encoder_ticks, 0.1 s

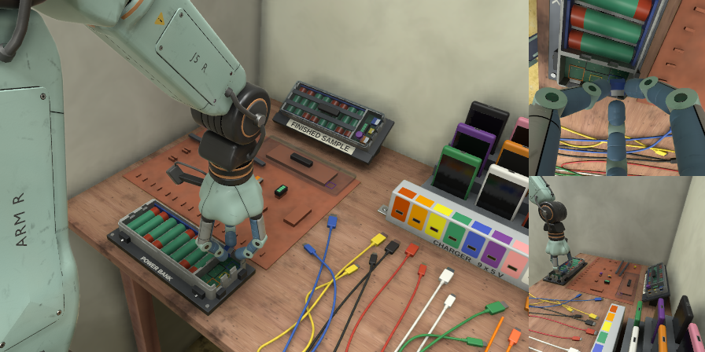R joints 36 2 130 12 39 16, 261 -197 57, 1 0 -100, 49 -87 0, 15, tips 0 -16 146, 14 9 146, -13 7 146. Torso joints 150. Camera -254 -161 608, 78 -12 -62, -13 -99 4
2462,2068,3527,2179,2494,2230,15,0,-16,146,14,9,146,-13,7,146,150

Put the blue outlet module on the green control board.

2468,2041,3565,2174,2485,2370,14,0,-14,146,13,7,146,-13,7,146,150
